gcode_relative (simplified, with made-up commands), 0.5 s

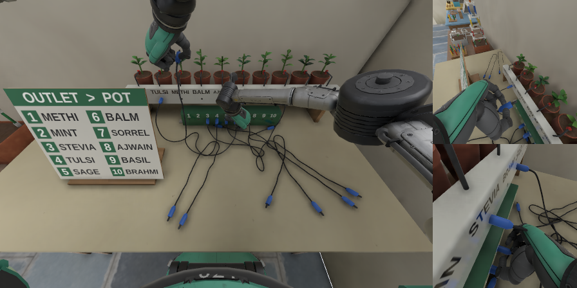R 644 -82 35, 42 27 -87, -4 -95 -31, 15, tips 17 26 107, 17 68 108, 6 44 74, -10 41 64, -22 39 59. L 567 102 325, 53 -26 -81, -14 -97 22, 1, tips 19 -35 107, 19 -56 109, 7 -45 62, -10 -43 56, -22 -42 51. Base. Head 0 43. Camera 136 0 491, 64 0 -77, 0 -100 0

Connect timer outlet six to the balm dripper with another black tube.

T1 G91 G1 X-28.3 Y-4.3 Z14.4 A0.0 B0.0 C0.0 S14.5
T1 M100 (ring) 0.1 -1.1 1.8
T2 G91 G1 X0.0 Y0.0 Z0.0 A0.0 B0.0 C0.0 S0.0
